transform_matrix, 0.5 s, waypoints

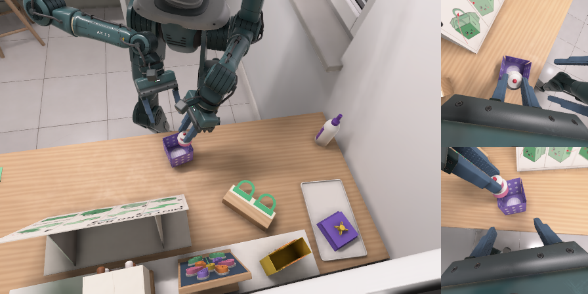R 283 28 90, 51 37 -77, 60 -80 2, 79. L 353 108 115, 27 -36 -89, -81 -59 0, 28. Base. Camera 770 231 812, -49 -2 -87, -19 98 8
right matrix: 0.611 0.603 0.513 0.283 0.474 -0.798 0.373 0.028 0.634 0.015 -0.773 0.090; gripper: 0.079
left matrix: 0.525 -0.809 0.266 0.353 -0.723 -0.588 -0.362 0.108 0.449 -0.003 -0.893 0.115; gripper: 0.028
base: 0.000 0.000 0.000

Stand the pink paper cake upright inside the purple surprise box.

left matrix: 0.526 -0.808 0.266 0.365 -0.722 -0.589 -0.362 0.088 0.449 -0.002 -0.893 0.053; gripper: 0.026
